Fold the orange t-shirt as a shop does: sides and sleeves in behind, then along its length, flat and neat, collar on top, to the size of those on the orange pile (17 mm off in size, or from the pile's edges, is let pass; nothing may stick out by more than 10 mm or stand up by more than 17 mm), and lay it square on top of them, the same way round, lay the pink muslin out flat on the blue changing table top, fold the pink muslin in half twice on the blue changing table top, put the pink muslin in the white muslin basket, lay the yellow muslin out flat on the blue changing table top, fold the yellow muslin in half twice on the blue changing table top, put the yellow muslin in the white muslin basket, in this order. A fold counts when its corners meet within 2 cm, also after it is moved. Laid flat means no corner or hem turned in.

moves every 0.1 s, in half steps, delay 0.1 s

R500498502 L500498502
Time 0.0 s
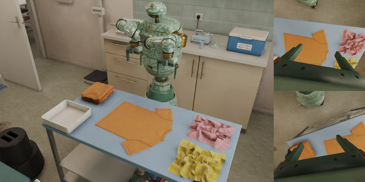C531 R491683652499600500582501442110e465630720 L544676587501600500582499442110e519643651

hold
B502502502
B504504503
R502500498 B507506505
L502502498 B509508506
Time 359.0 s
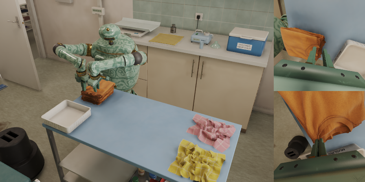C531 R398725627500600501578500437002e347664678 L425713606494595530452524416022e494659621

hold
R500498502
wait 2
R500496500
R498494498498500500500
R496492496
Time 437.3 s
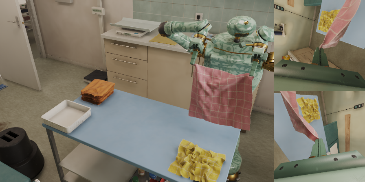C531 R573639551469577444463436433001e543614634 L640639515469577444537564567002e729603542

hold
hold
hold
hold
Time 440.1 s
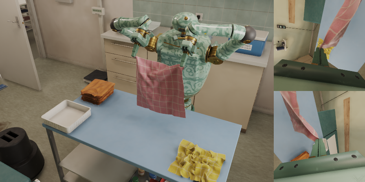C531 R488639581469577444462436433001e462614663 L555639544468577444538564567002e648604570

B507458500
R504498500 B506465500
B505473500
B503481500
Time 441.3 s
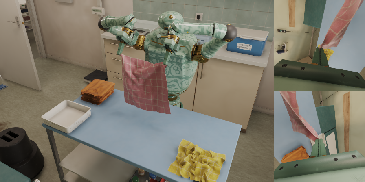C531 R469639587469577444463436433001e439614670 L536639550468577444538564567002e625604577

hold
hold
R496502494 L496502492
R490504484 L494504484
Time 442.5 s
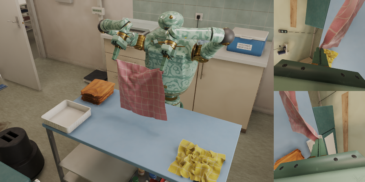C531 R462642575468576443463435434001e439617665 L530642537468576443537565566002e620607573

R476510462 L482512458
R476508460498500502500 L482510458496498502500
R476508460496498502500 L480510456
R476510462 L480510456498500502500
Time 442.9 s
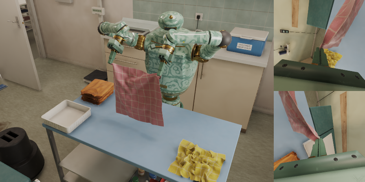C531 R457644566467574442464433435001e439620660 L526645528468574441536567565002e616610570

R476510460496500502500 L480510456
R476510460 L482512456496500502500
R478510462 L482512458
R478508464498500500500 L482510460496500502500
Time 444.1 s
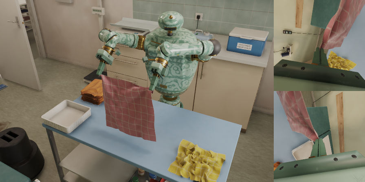C531 R443651544466571438466430438001e443628647 L515652503466571438534570562002e601619564

R494502490 L496502490
hold
hold
hold
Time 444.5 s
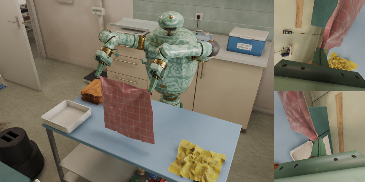C531 R442651542466571438466429438001e444628645 L514653501466571438534571562002e599620563

hold
L500498500
hold
hold
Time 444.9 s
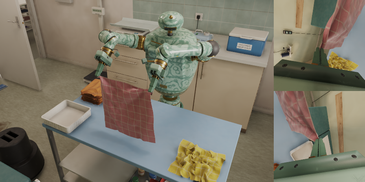C531 R442651542466571438466429438001e444628645 L514653501466571438534571562002e599620563

hold
hold
hold
hold
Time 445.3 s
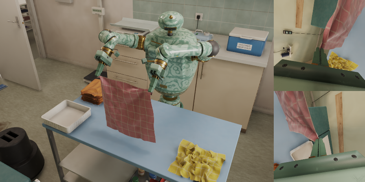C531 R442651542466571438466429438001e444628645 L514653501466571438534571562002e599620563

hold
hold
R506506510 L506508510
R512516518502500498500 L510516518500498500500
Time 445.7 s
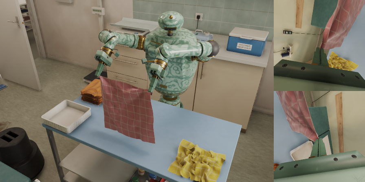C531 R442651542466571438466429438001e444628645 L514653501466571438534571562002e599620563

R516522526 L512520524502498498500
R516524528502500498500 L514522526
R514526528502500498500 L514526528504500498500
R516528530504500498500 L516528528504500498500
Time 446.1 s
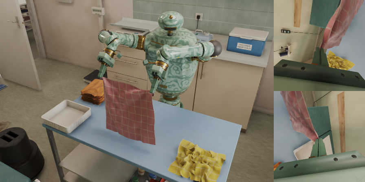C531 R445656547467572439465430437001e441629648 L517658506467572439534570563002e603620563

R518530532504500498500 L516530530504500498500
R518532534506500496500 L518532532506500496500
R520534536508500496500 L518534536506500496500
R520536536508500496500 L520536536506500496500
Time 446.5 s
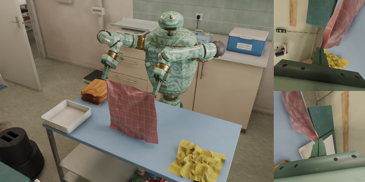C531 R449663554468575441464433435001e438631652 L520664512468575441536567566002e607621562

R522538536508500496500 L520538536508500496500
R522540538508500496500 L522540536508500496500
R524544542508500496500 L522542540508500496500
R524546542508500494500 L522544542510500494500e514502500
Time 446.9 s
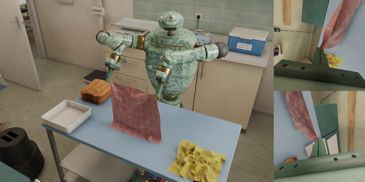C531 R454673563471579446462439431001e435634656 L525674521471579446537562569002e612623562

R524546544508500494500 L522544542510500494500
R524546544510500496500 L522544542508500496500
R524548544510500496500 L524548544508500496500
R526548544510500494500 L526548544510500494500
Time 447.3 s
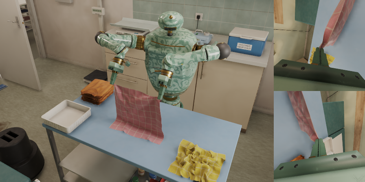C531 R458682571473583451460444428001e433636658 L529683529473582450539557572002e614624562

R526550546510500494500 L524548544510500494500
R526550546510500494500 L524548544510500494500
R526550546510500494500 L526550544510500494500
R526550546510500496500 L526548546510500496500
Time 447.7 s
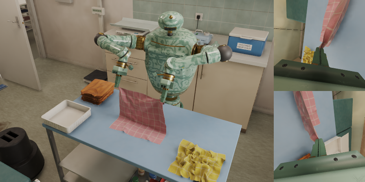C531 R464693580477587456458450424001e431640661 L534693538476587456541550576002e617626561

R526552548510500496500 L526550548510500496500
R526550548510500494500 L526550546510500494500
R526550548512500492500 L524550546512500492500
R526550548512500492500 L524548546512500492500
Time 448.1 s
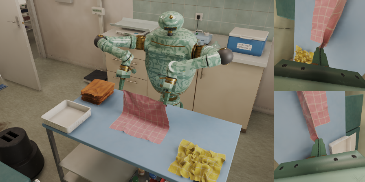C531 R469704590480591463456458421001e430644662 L540704548480590462543543579002e619630559

R526550546512500494500 L524548544512500494500
R526550546514500494500 L524548544514500494500
R526548546514500492500 L524546544514500492500e496516494
R526546544512500492500 L524546544512500492500e494514494
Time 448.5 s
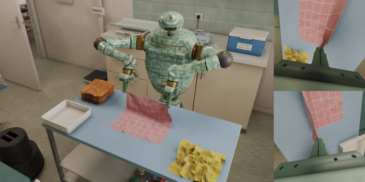C531 R475716601485595473454469417001e428650663 L545716558485595472545531584002e618636558

R524544544512500494500 L522544542512500494500
R524544544512500494500 L522544542512500494500
R522542540510500494500 L522542538512500494500
R522542540510500494500 L520540538510500494500
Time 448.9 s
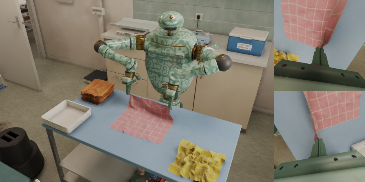C531 R480724609489597480453477415001e428654662 L549724566489597479546523586002e617639557

R520540538512500494500 L520538536510500494500
R520538536510500494500 L520538534510500494500
R520536534510500494500 L518538534512500494500
R520534534510500494500 L516536532510500496500
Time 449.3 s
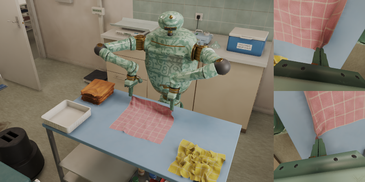C531 R484733617493599487452485414001e428660662 L553733574493599487547515587002e616644555

R518532532510498494500 L516532528510500496500
R516530530508498494500 L516530526510500496500
R514528528508500496500 L514528526508500496500
R514528524508500496500 L512528524506500496500
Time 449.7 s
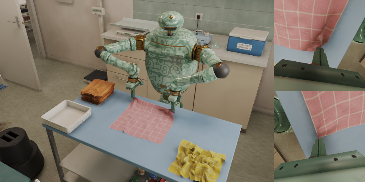C531 R488741625498600494452494412001e429665663 L557740580497600495547506588002e615651554

R512526522506500496500 L512526522506500496500
R512522520506500498500 L510522518506500496500
R506512512 L506512512
R502504504
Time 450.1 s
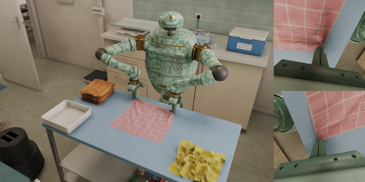C531 R490745628499600498452498412001e429668662 L559745584499600498547502588002e614654554

hold
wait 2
R504500500502500498500 L504500500502500500500
R506500500 L508500498504502498500
R508500498502500498500 L514500496504502498500
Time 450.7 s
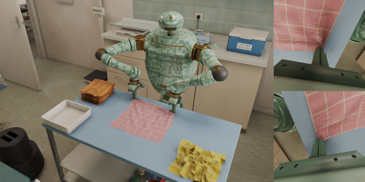C531 R490745628500600499452499412001e429669662 L559745584499600499548502588002e615654554

R510498496 L518498494
R510498496 L518500496
R510500498 L516500498
L512500498
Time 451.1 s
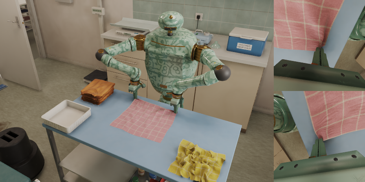C531 R492745627500600500452500412001e430669660 L562745583500600500548500588002e618654555

R504500498 L508500498
hold
hold
hold
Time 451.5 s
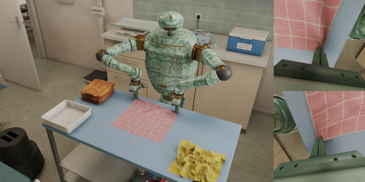C531 R493745627500600500452500412001e431670659 L564745582500600500548500588002e620654555

R498498502500500500510 L500500504500498500510
R498498500500500502517 L502500506500498500524
R500500500 L504500508
R502500502500500500506 L506500510500500500536
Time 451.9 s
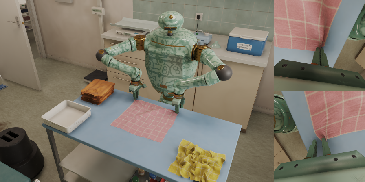C531 R493745627500600500452500412018e431670659 L564745583500600500548500588002e620654555

L506500510
R502498504500500500504 L506498510500500500524e496494500
L506498510
R500496500 L504496508
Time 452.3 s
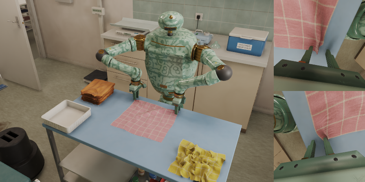C531 R493745628500600500452500412028e431670659 L565745585500600500548500588044e620654555

R500490500 L502490504
R500482500 L500482502
R498472498 L500472498
R496462496500500500503 L498464496500500500494
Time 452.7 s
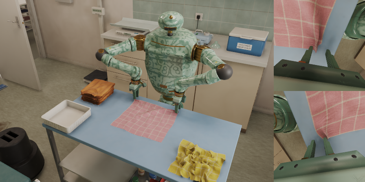C531 R493743627500600500452500412028e431669659 L566742586500600500548500588044e621652555

R492456492 L496456492
R492454488 L494454492
R494470492 L496470494
hold
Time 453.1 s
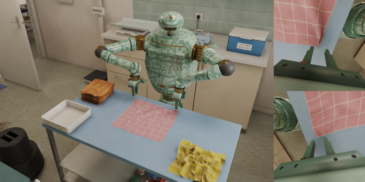C531 R491733625500600500452500412031e429662660 L565733584500600500548500588038e623646556

hold
hold
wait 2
L496502494502500498509
L490504486506500496522
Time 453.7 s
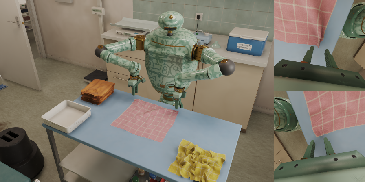C531 R491733625500600500452500412031e429662660 L565733584500600500548500588038e623646556

L486508480508500496500
L486514480510500494515
L490518484510500494500
L492522486510500494503
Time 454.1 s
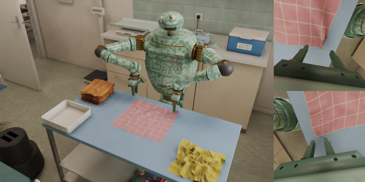C531 R491733625500600500452500412031e429662660 L562736580504600507547492588075e620648555

L496524492508500496500
L498526498504502498500
L500526500
L500522500500500500500
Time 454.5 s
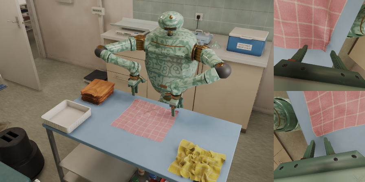C531 R491733625500600500452500412031e429662660 L561741578507599512548486587078e618650555

L502514502
L500506500
L500502500
hold
